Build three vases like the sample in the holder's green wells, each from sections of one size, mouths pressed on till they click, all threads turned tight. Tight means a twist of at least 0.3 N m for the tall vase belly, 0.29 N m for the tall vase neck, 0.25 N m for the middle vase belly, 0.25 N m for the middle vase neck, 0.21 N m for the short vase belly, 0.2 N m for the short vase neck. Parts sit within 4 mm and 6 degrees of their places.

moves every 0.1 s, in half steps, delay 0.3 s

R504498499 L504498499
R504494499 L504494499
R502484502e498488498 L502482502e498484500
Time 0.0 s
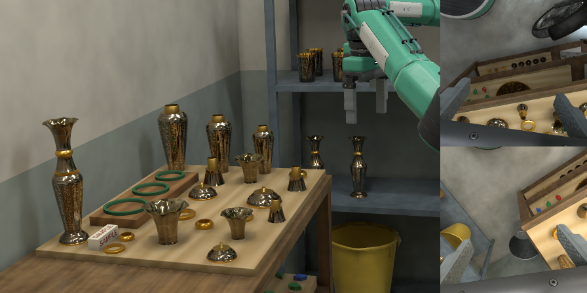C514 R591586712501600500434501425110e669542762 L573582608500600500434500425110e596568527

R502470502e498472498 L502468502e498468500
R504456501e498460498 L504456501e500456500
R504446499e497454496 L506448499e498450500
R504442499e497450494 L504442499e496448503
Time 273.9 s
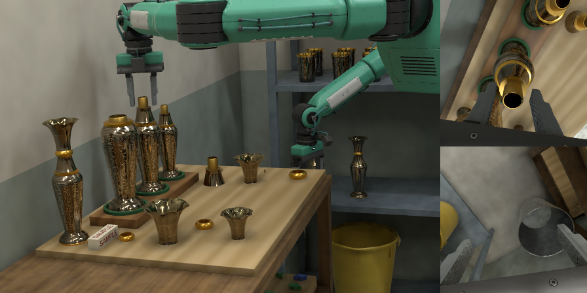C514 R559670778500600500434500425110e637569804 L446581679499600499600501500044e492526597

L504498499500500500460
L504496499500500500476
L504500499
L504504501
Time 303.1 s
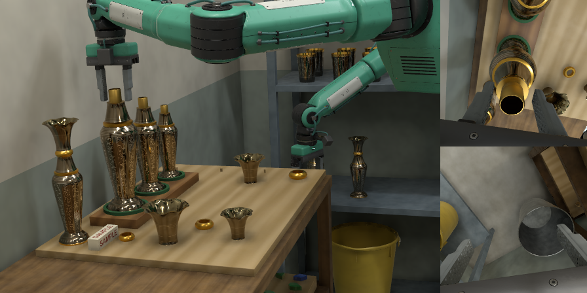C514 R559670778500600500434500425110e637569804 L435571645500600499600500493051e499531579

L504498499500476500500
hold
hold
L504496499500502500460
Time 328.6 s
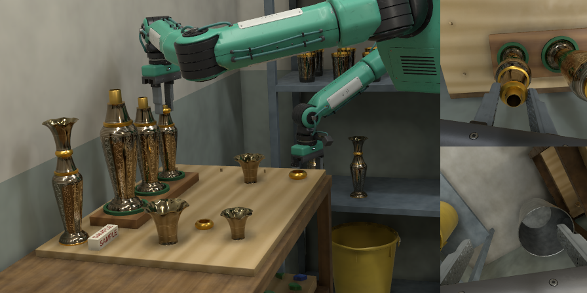C514 R559670778500600500434500425110e637569804 L456592708499600499447499415035e489545621

hold
L504498499
hold
hold
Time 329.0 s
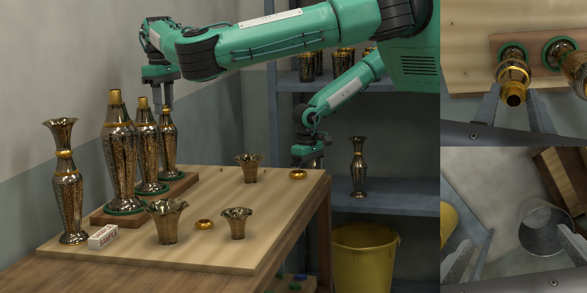C514 R559670778500600500434500425110e637569804 L456592708499600499447499415035e489545621

L502498500500500500527
hold
hold
hold
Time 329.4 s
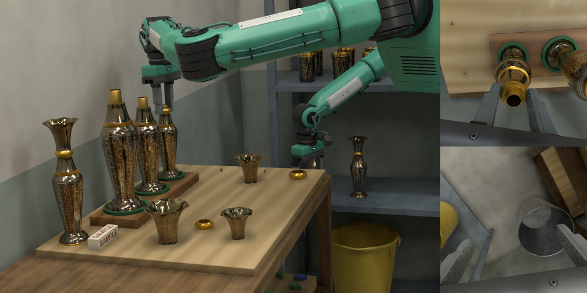C514 R559670778500600500434500425110e637569804 L456592708499600499447499415045e489545621

L504494499
L504484499
L504472499
L508460497
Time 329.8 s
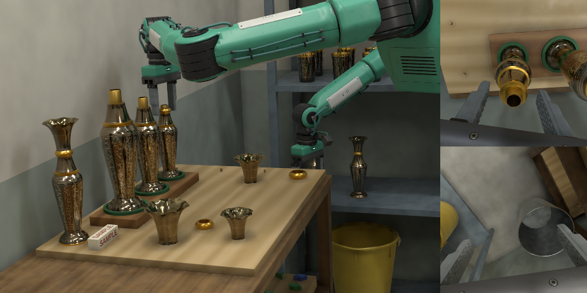C514 R559670778500600500434500425110e637569804 L456592708499600499447499415062e489545621

L512454490500502500500
L529464470500508500500
L543482447500516500500
L552504430500524500500
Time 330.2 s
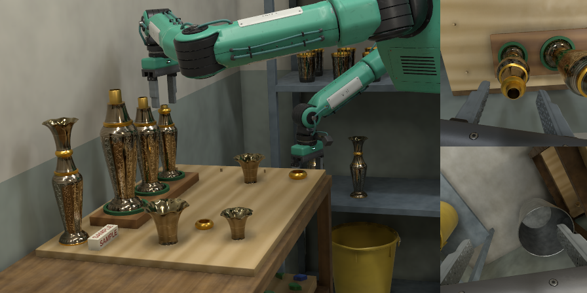C514 R559670778500600500434500425110e637569804 L457585707499600499446499416062e489542620

L556520419500532500500
L553530413500534498500e521500413
L547536412498536498500e525494412
L543540413498536498500
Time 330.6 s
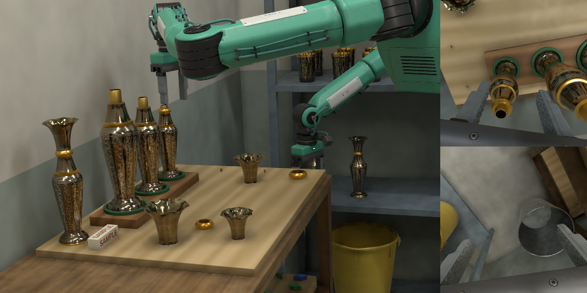C514 R559670778500600500434500425110e637569804 L465584695499600500435499424062e490542609

L541544413500536498500
L536546410500536498500
L533546411500536498500
L529546411500536500500
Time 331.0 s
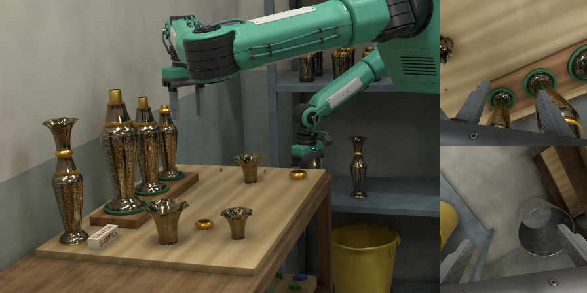C514 R559670778500600500434500425110e637569804 L475593675499600499416499446062e498541584

L525546414500534500500
L521548413500536498500
L516550412500536498500
L512552410500536500500
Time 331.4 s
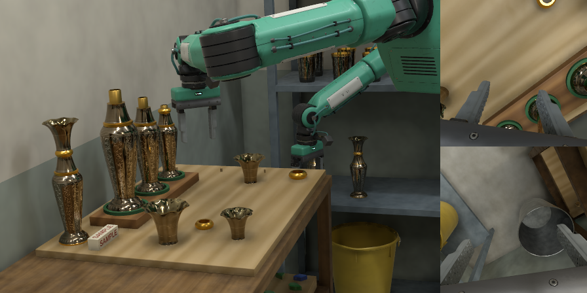C514 R559670778500600500434500425110e637569804 L481604655499600499404499471062e508537567

L509552415500534500500
L505558418500534500500
L502564422500534500500
L499566439500530500500
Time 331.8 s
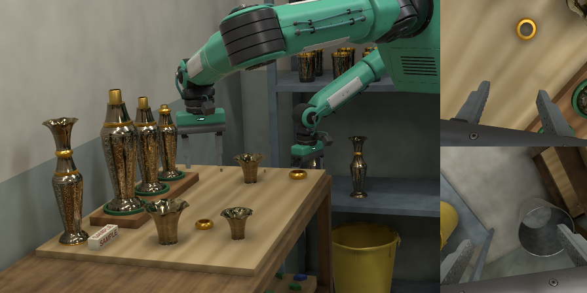C514 R559670778500600500434500425110e637569804 L483616636500600499400500497062e517530555

L496564458500522500500
L498552476500512500500
L500536490
L502518498500502502500
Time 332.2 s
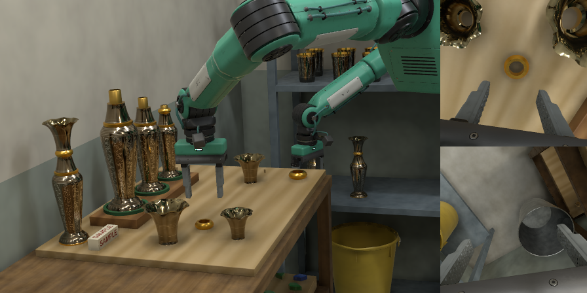C514 R559670778500600500434500425110e637569804 L483630623500600499402500519062e520528552

hold
hold
hold
hold
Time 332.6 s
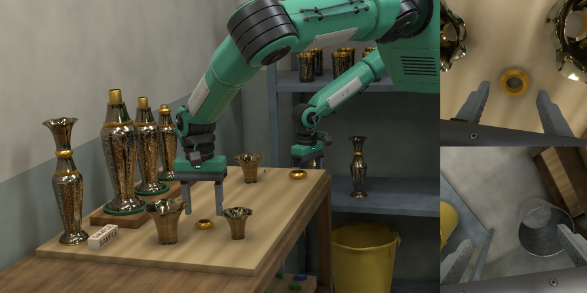C514 R559670778500600500434500425110e637569804 L482635621499600499402499522062e519529553

L502504500
L502514500
L502524500
L500530500
L500526500
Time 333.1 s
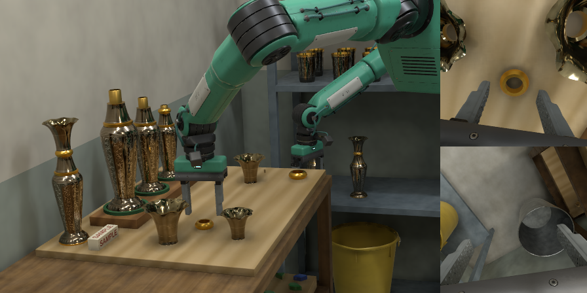C514 R559670778500600500434500425110e637569804 L482636621499600499402499521062e519530554

L502518500
hold
L504500499
hold
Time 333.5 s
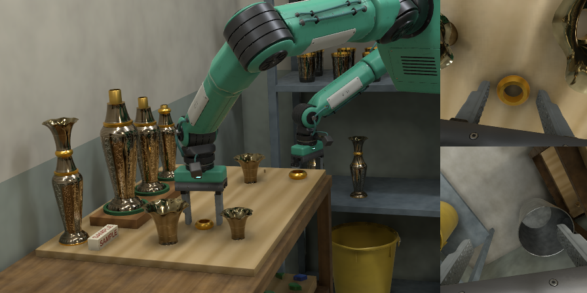C514 R559670778500600500434500425110e637569804 L482642621499600499402500521062e517532555

hold
L502498500500500500460
L502498500500500500460
L502498502500500500460
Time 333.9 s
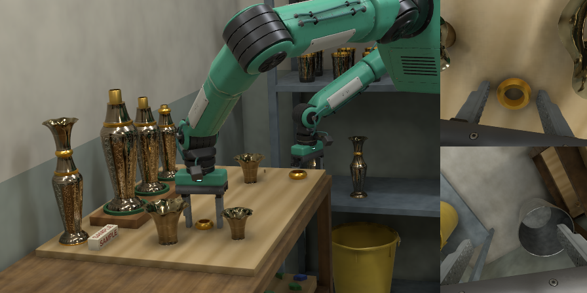C514 R559670778500600500434500425110e637569804 L482643621499600499402499521062e517532555

L502498502500500500490
L502494502500500500490
L502482500500498500490
L502464502
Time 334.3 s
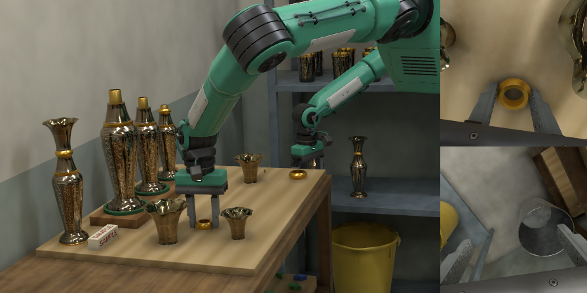C514 R559670778500600500434500425110e637569804 L482643621500600499402500521042e517533556

L503440506500492500500
L504422513500484500500
L501410526498474500500
L499408541498466500500
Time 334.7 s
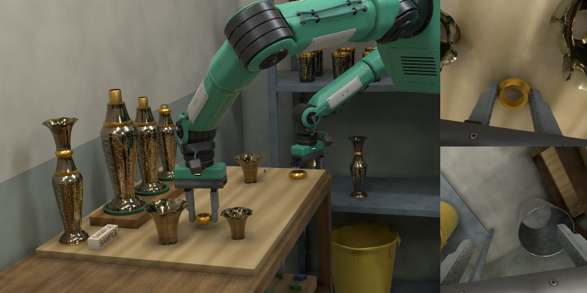C514 R559670778500600500434500425110e637569804 L482636622500600499402500519042e519530554

L495414552500462500500
L492418558500462500500
L487420563500462500500
L484422566500462500500
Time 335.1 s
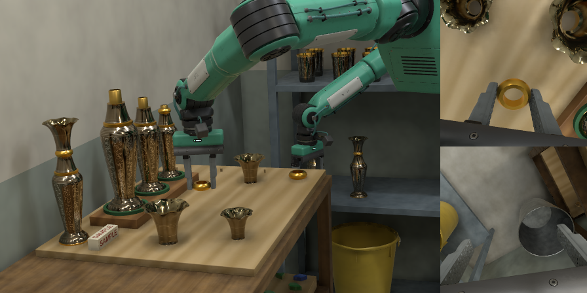C514 R559670778500600500434500425110e637569804 L481617630499600499400499495042e520528553

L477424565500462500500
L473426564500462502500e456518549
L471428564500462502500
L467428565500462502500
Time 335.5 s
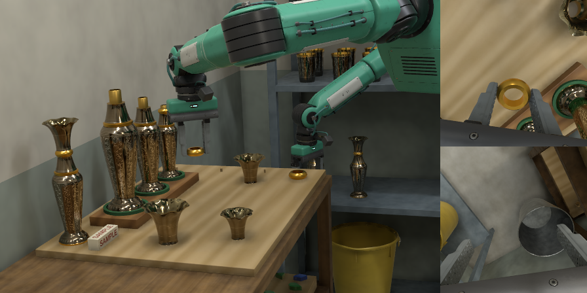C514 R559670778500600500434500425110e637569804 L477601644500600499406500467042e514533559

L465430563500462500500
L459430562500462500500
L452434562498460500500
L448436560498462502500
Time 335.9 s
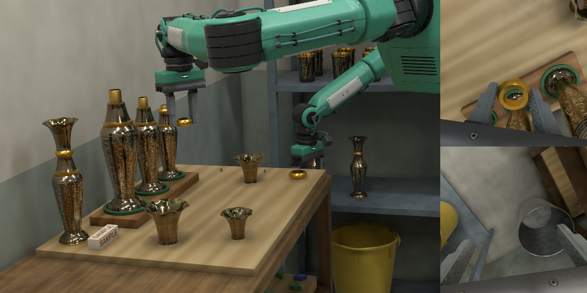C514 R559670778500600500434500425110e637569804 L470586657499600500419499441042e505535571

L443442557500462502500
L439452554500464502500
L437472546500470502500
L446494536500478502500
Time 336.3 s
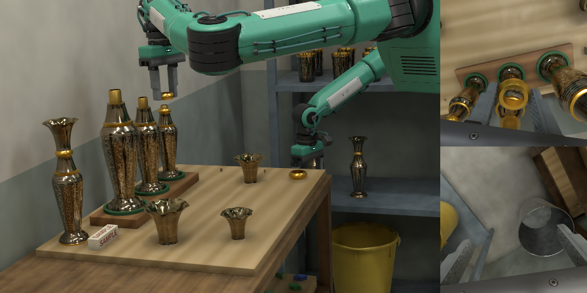C514 R559670778500600500434500425110e637569804 L458573670500600499439499421042e496537588

L463514521500488502500
L483524509500496502500
L496516501
L502504498500500502500
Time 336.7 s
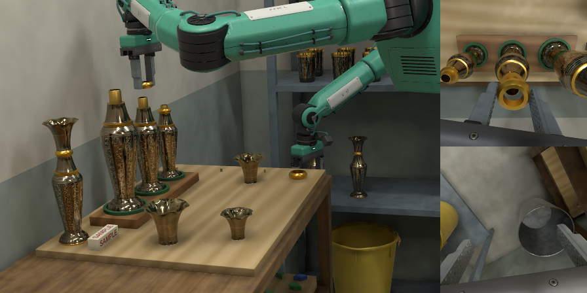C514 R559670778500600500434500425110e637569804 L446571678500600499454499411042e492537600

L504498499
hold
hold
hold
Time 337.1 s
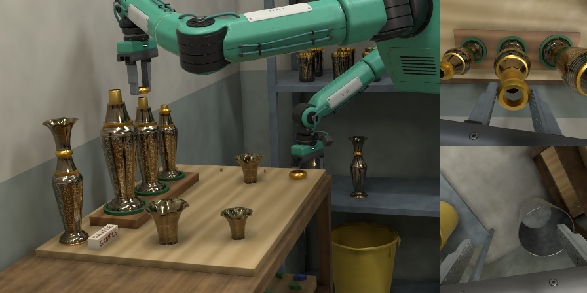C514 R559670778500600500434500425110e637569804 L446573678499600499454499411042e492538600

L504498501
L506502501
L508506501e499500504
L506508501e499500504
L504508501e499500504
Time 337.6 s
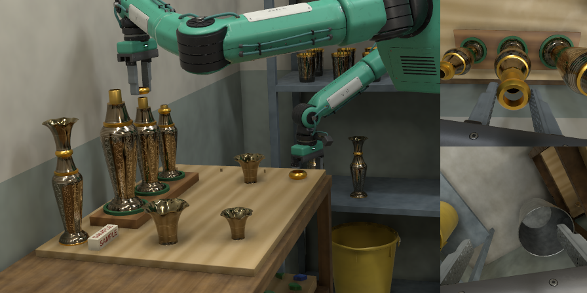C514 R559670778500600500434500425110e637569804 L446573679499600499454499411042e492538600

L504508501
L504508499
L504510499
L504510499
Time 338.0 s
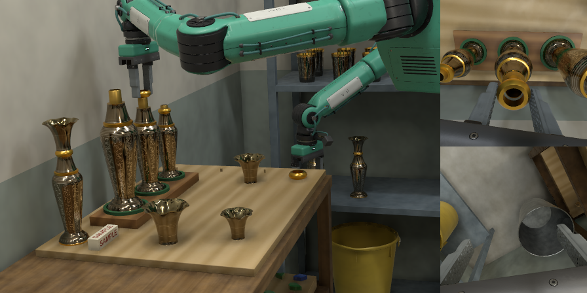C514 R559670778500600500434500425110e637569804 L446576679499600499454499411042e492538600

L504508499
L502508500
L502510502
L504510501
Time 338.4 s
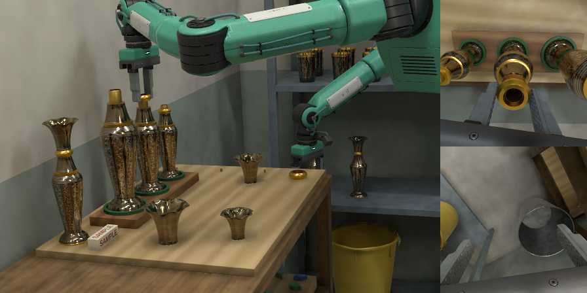C514 R559670778500600500434500425110e637569804 L446578679499600499454499411042e492539599

L504508499
L504508499
L504508499
L504508501
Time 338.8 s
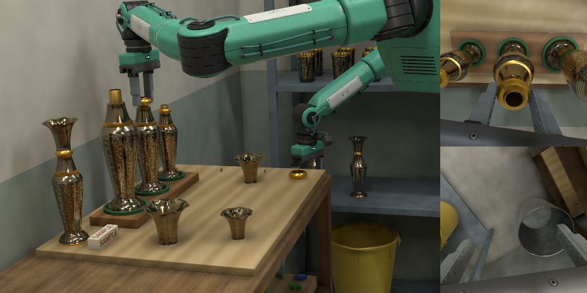C514 R559670778500600500434500425110e637569804 L446581679499600499454499411042e492540599

L502510500
L502498500
hold
hold
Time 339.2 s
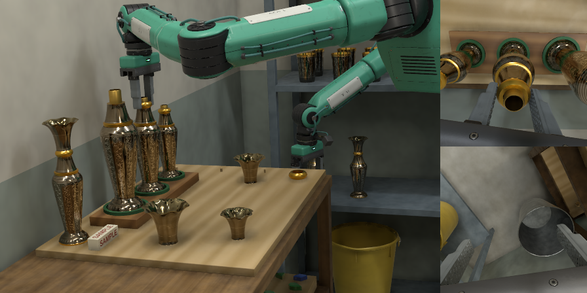C514 R560670778500600500434500425110e637569804 L446582679499600500454499411042e492540599

hold
hold
hold
L504498499500500500527
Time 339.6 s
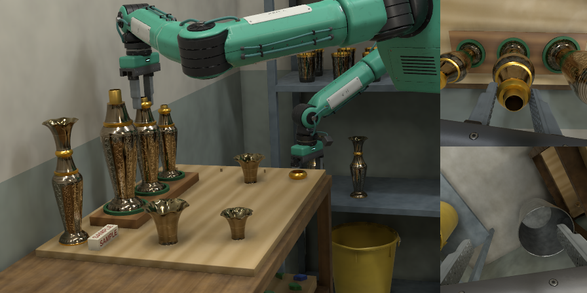C514 R559670778500600500434500425110e637569804 L446582679499600499454499411042e492540599

hold
hold
L502496502
L502490502
L504476501
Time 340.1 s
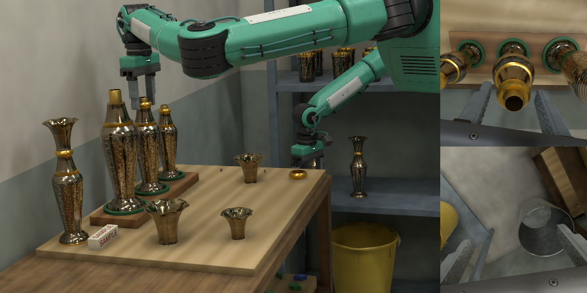C514 R559670778500600500434500425110e637569804 L446582679499600499454499411069e492540599

L506462499
L512450498
L530454497
L558472497
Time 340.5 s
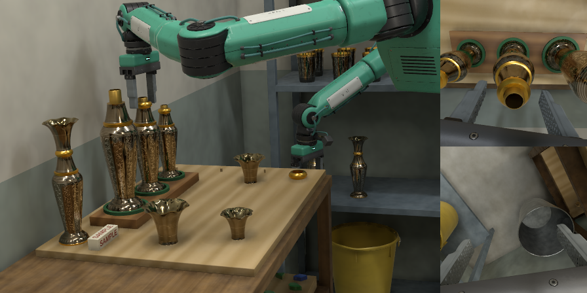C514 R559670778500600500434500425110e637569804 L446579679499600499454499411069e492539599

L581494497
L598514501
L607528507
L606536513
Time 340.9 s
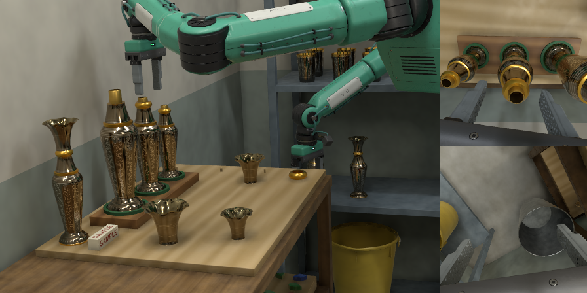C514 R559670778500600500434500425110e637569804 L454572678499600499454499411069e493538595

L603540516e503510495
L599544519
L599546521
L598548525
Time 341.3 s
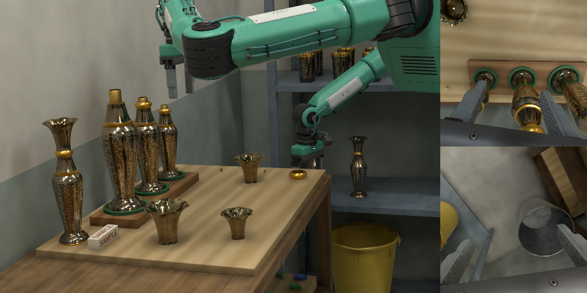C514 R559670778500600500434500425110e637569804 L476579680499600499454499411069e495540591

L596548527
L595550529
L593552532
L592552534502500498500
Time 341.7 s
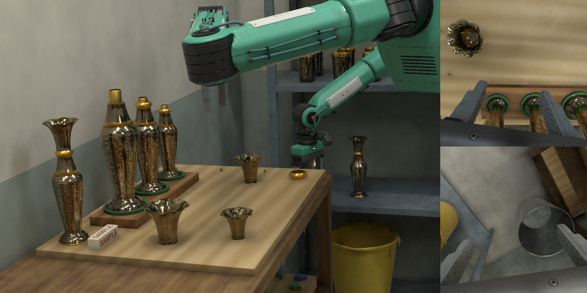C514 R559670778500600500434500425110e637569804 L496589685499600499454498411069e495546595

L590552536e496542558
L586554539e498542565
L583556542e501546571
L581558544
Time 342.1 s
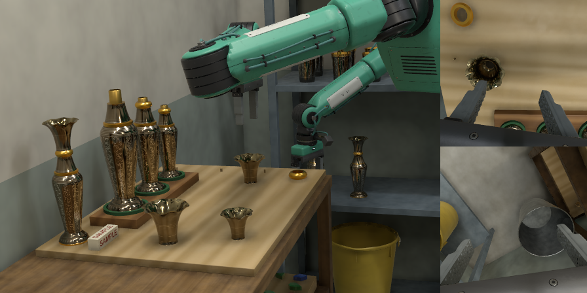C514 R559670778500600500434500425110e637569804 L515601692499600499454499411069e494554605

L577560545
L571566544
L558570540
L542572531
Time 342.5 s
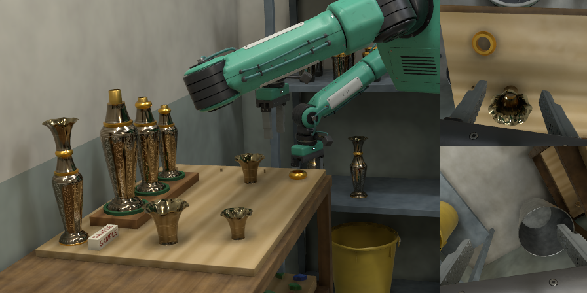C514 R559670778500600500434500425110e637569804 L532614702499600499454499411069e495565620

L528566521
L514550510
L505530503
hold
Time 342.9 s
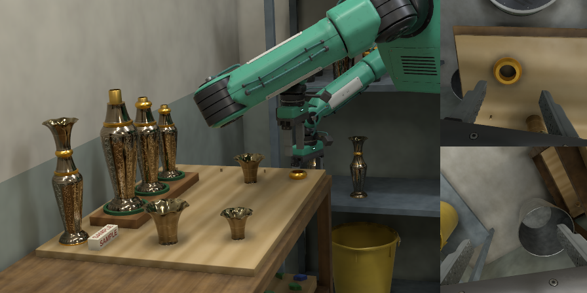C514 R560670778500600500434500425110e637569804 L543629710499600499454498411069e500575630

hold
L502498500
hold
Le491482506
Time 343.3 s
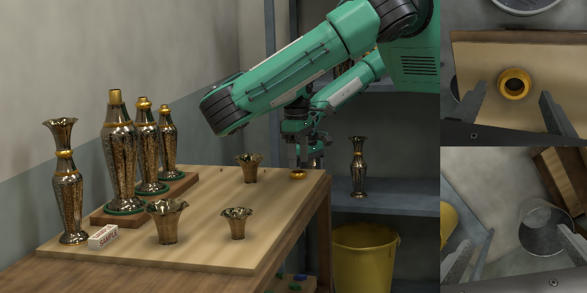C514 R560670778500600500434500425110e637569804 L544635711499600499454499411069e501577630

Le480460514
Le473444521
L502498498500500498500e474440523
L502498498e476438525
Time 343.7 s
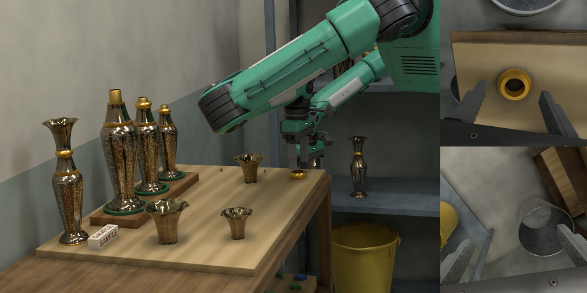C514 R559670778500600500434500425110e637569804 L544635711499600499454499411069e499573631

Le479438528
Le481436530
L502498498e486436533
Le489442530
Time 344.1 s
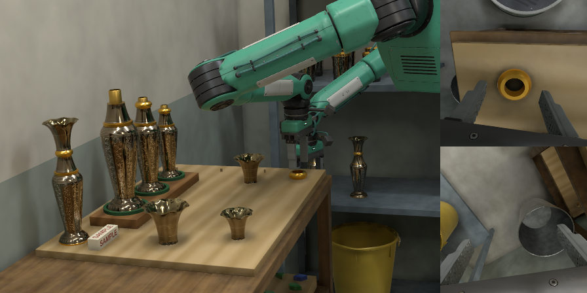C514 R559670778500600500434500425110e637569804 L544635711500600500454499411069e494560636

L502498498498500500500
L502498498
hold
hold
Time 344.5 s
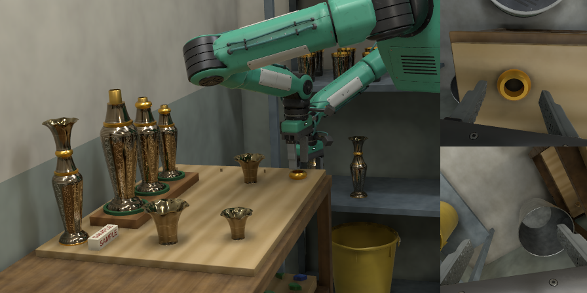C514 R560670778500600500434500425110e637569804 L544635711499600499454499411069e491549642

L500508500
L496518501
L496528501
L498532500
L502528500e503512506
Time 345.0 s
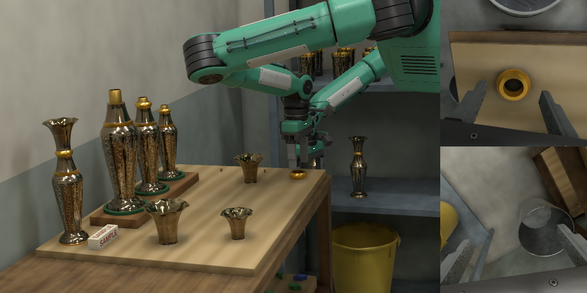C514 R560670778500600500434500425110e637569804 L544636711499600499454499411069e492551642

L502520498e501504504
L502508500
L502502500
hold
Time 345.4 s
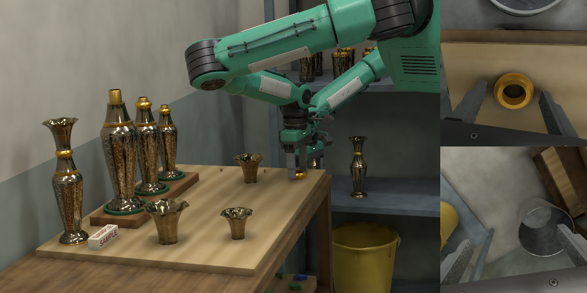C514 R559670778500600500434500425110e637569804 L543642711499600499454499411069e492553643

hold
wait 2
L502498498500500500460
L502498498500500500460
L502498498500500500460
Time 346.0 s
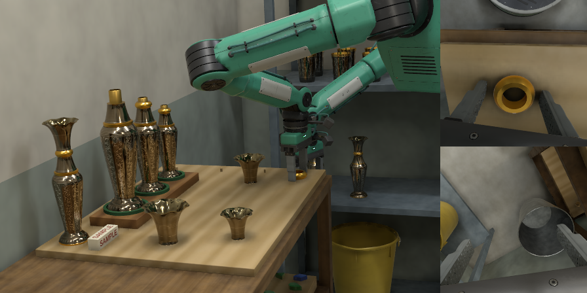C514 R560670778500600500434500425110e637569804 L543644711499600499454499411069e493554643

L502498500500500500490
L502490500500500500490
L500476500502500500490
L497456496
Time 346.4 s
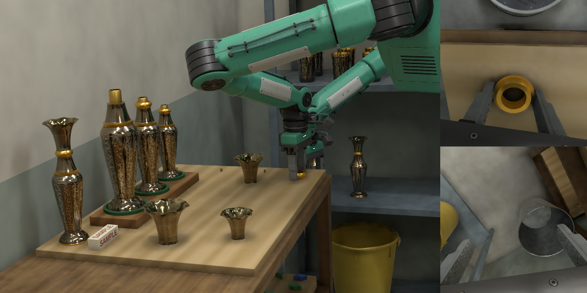C514 R560670778500600500434500425110e637569804 L543644711499600499454499411050e493554643

L493434493500498500500
L481418487
L465412478498496500500e484442456
L452414468498496500500e485438440
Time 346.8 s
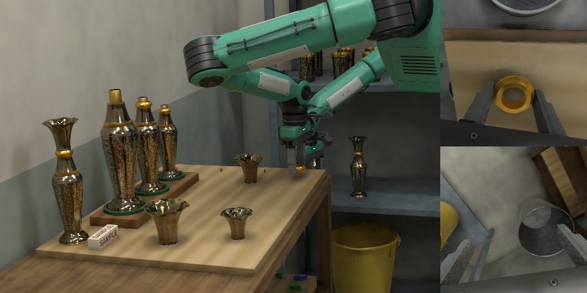C514 R559670778500600500434500425110e637569804 L542635711500600500454500411050e491549640

L443418464500494500500e491446428
L436426459500494500500e496452420
L431434458498494500500e500458421
L427434456498494502500e506464420
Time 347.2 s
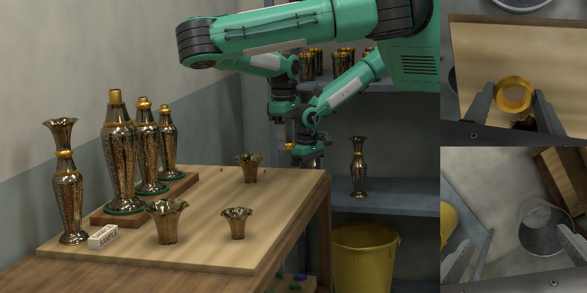C514 R559670778500600500434500425110e637569804 L533616705500600500457500410050e488537627

L427438456e508466421
L427440454500496500500
L424440453500494500500
L425440455500494502500
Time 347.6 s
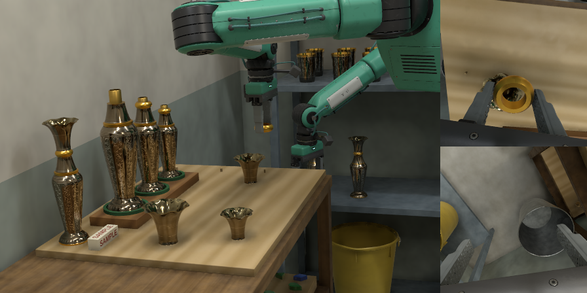C514 R559670778500600500434500425110e637569804 L517602695499600499461499408050e489528610

L425444455498494502500
L425444455498494500500
L423444455498494500500e518482454
L423444455498494502500
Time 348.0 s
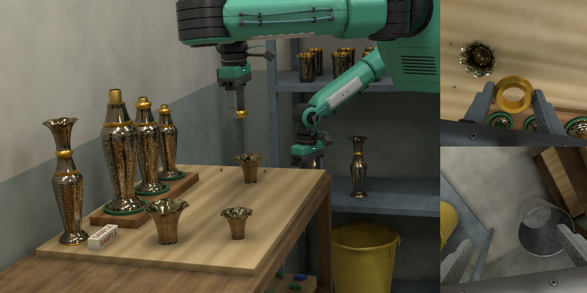C514 R559670778500600500434500425110e637569804 L503591686500600500464500407050e492525597

L422444453500494502500
L422446453500494500500
L422448453498494500500
L420448454498494502500
